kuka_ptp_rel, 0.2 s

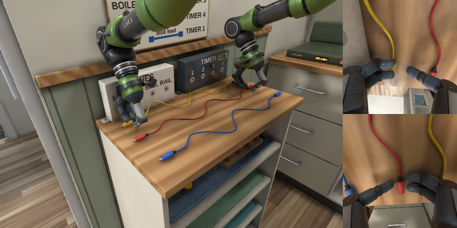R joints -4 20 49 -2 -109 1, 472 -202 0, -1 -4 -100, 100 7 -1, 23, tips 0 -21 129, 12 20 131, -12 20 130. L joints 6 24 44 -5 -105 -3, 508 277 9, 5 5 -100, -100 -3 -5, 22, tips 0 21 130, 12 -18 130, -12 -17 128. Torso joints 842. Base. Camera 18 466 332, 72 -48 -50, -57 -82 -4

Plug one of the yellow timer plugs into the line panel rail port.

R: PTP_REL {A1 0.03, A2 -0.13, A3 0.23, A4 -0.01, A5 -0.06, A6 -0.03}
R: GRIP(27.2)
L: PTP_REL {A1 0.46, A2 -7.67, A3 14.55, A4 0.01, A5 0.71, A6 -0.96}
L: GRIP(34.5)
L: SET_index({index_x 0.0, index_y -1.3, index_z 0.5})
L: SET_middle({middle_x 0.0, middle_y -2.4, middle_z 1.6})
